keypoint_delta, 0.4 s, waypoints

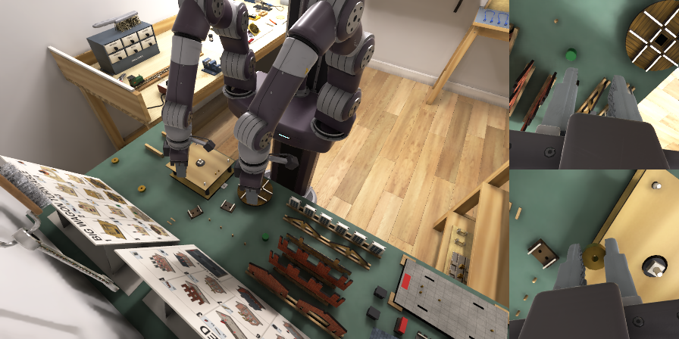R -232 632 519, -16 99 -2, -10 0 99, 23. L 2 566 383, 1 100 0, 21 0 98, 34. Base. Camera 1508, 1 77 64, 100 -1 0

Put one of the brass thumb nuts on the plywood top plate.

R568501479496500513506500494 L500500500500500499500500499 B500500500
